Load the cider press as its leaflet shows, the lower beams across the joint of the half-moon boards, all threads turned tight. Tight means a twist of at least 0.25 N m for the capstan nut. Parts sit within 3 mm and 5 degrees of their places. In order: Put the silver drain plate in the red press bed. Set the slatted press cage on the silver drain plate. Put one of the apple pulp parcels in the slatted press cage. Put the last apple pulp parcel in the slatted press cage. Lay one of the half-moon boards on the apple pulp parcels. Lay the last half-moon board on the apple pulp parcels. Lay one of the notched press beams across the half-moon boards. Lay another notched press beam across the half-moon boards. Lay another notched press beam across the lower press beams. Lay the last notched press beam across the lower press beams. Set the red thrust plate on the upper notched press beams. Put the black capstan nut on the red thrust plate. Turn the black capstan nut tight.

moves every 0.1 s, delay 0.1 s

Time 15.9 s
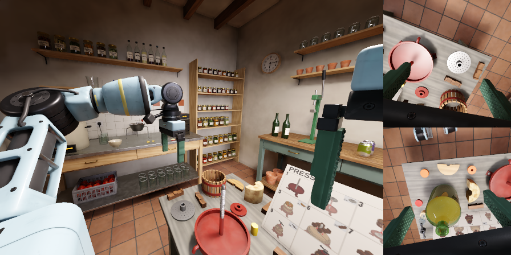C510 R539523266500600500442500581110e575505208 L482547361500600500442500581110e414505327 E554511

hold
R504502501
R511504504
R522508507
R531512511e510510498
R538515511e511509495
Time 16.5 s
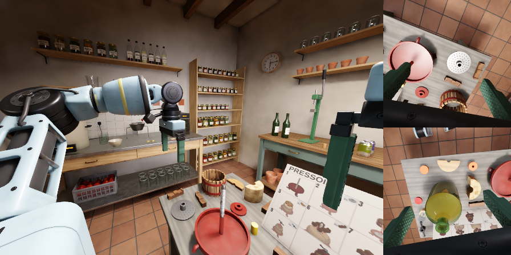C510 R548526269499600500442500582110e578508208 L482547361500600500442500581110e414505327 E554511

R543516509e511505489
R544516501500503500500e514505485
R539514491500508500500
R534513480500512499500
R531512471500515499500
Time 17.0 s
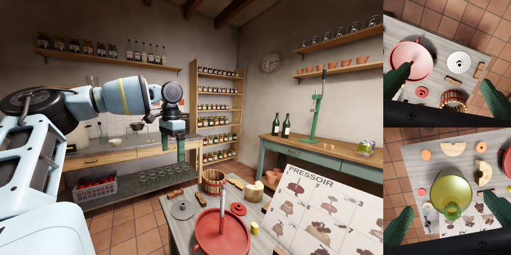C510 R570535266500600500451500587110e587512198 L482547361500600500442500581110e414505326 E554511

R528511465500517500500
R527510462500517500500e518507458
R526510460500517500500e515506456
R526510459500517500500
R527510460500517500500
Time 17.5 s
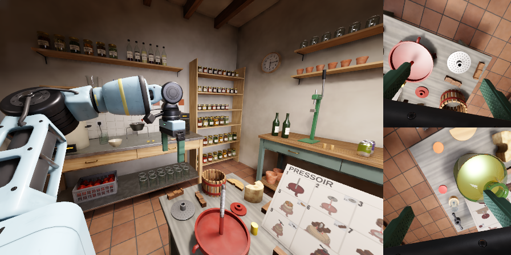C510 R585541246500600501481499598110e597517176 L482547361500600500442501581110e414505327 E554511

R527510460499517500500
R526510460499518500500
R526510460500518500500e502511459
R524509463500516500500e499508463
R521508468500513500500
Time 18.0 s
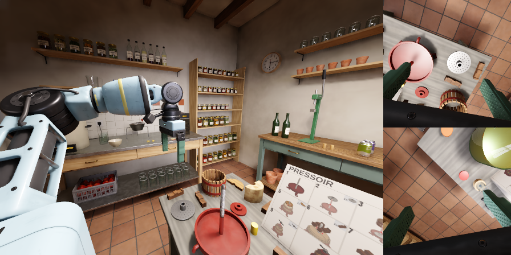C510 R599546224500600501514499599110e599524154 L482547361500600500442500581110e414505327 E554511

R516506476499510500500
R511504484499507500500
R506502492
R502501497500501500500
hold
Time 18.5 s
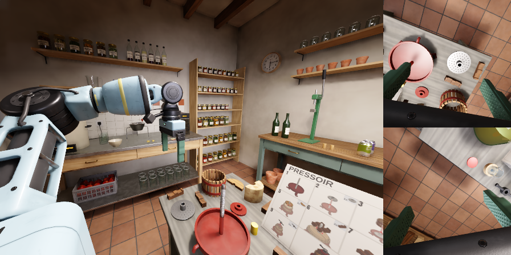C510 R604548216500600500525500597110e598527147 L482547361500600500442500581110e414505327 E554511

hold
E498503
E485521
E463551
E441583
E426604
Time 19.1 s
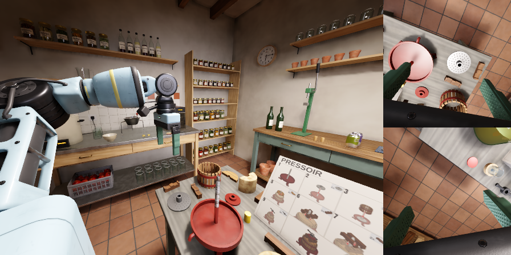C517 R605545225500600500517500599110e605524156 L471544359500600500435500576110e406502319 E549518

E425605
E439586
E463553
hold
hold
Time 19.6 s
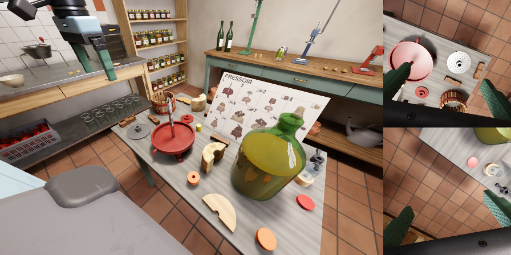C544 R600536262500600500484500599110e622514196 L431534346500600500414500551110e382493287 E531544

hold
hold
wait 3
B500501499
B500504498
B500507497
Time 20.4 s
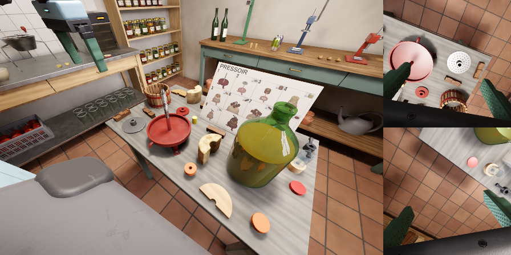C545 R600535263500600500483500599110e622514198 L429534345500600500414500550110e381492287 E530545

B500509496
B499511495
B499513493
B499516492
B500518491
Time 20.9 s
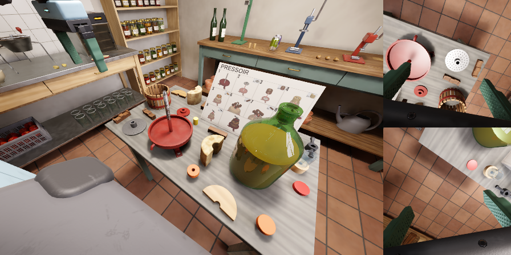C545 R600535263500600500483500599110e623514198 L429534345500600500414500550110e381492287 E530545

B500520490
B499522489
B499524488
B499526487
B499528486
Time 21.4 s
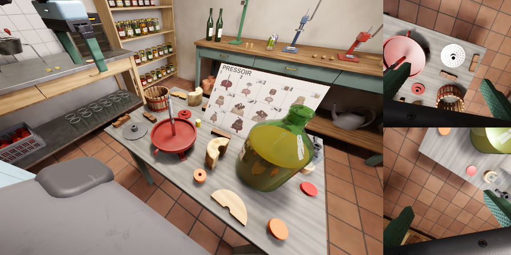C545 R600535263500600500483500599110e623514198 L429534345500600500414500550110e381492287 E530545

B499530485
B500532484
B500533483
B499534483
B499535483
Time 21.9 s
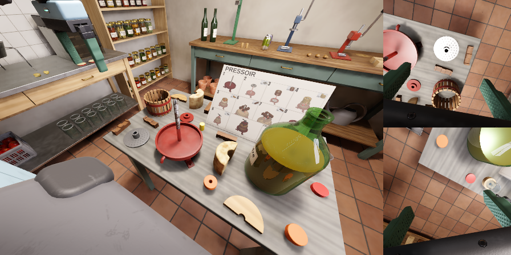C545 R600535263500600500483500599110e623514197 L429534345500600500414500550110e381492286 E530545

B499537482
B499538481
B499538481
B499538481
B499539480
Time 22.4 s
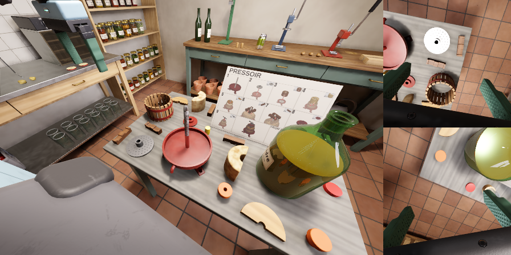C545 R600535263500600500483500599110e625514198 L429534345500600500414500550110e382492285 E530545

B499540480
B499540480
B499540480
B499540480
B499539480
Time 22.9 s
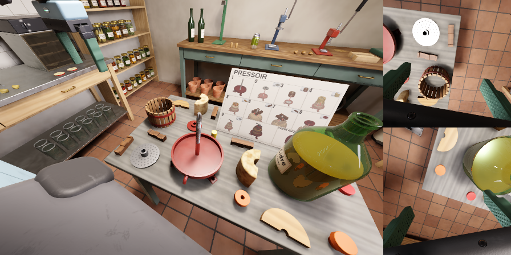C545 R600535263500600500483500599110e623514197 L429534345500600500414500550110e381492286 E530545

B499539481
B499538481
B499538481
B499537482
B499536482
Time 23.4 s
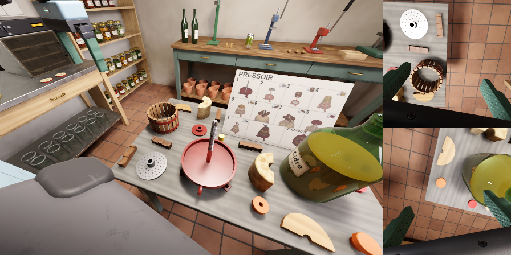C545 R600535263500600500483500599110e623514197 L429534345500600500414500550110e381492286 E530545

B500534483
B500533483
B499532484
B499530485
B499528486
